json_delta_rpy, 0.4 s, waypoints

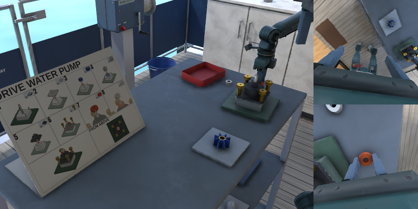R 312 -461 895, 0 0 -100, -66 -75 0, 34. L 472 89 1267, 0 0 -100, 0 -100 0, 110. Base. Camera 860 672 1510, -8 -85 -53, -100 9 1

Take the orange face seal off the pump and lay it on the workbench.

{"right": {"position": {"x": -0.6, "y": -0.2, "z": -22.7}, "rotation": {"roll": -0.1, "pitch": -0.4, "yaw": -7.6}, "grip": 0.21}, "left": {"position": {"x": 0.0, "y": 0.1, "z": 0.2}}, "base": {"forward": 0.0, "left": 0.1, "turn_left": 0.0}}
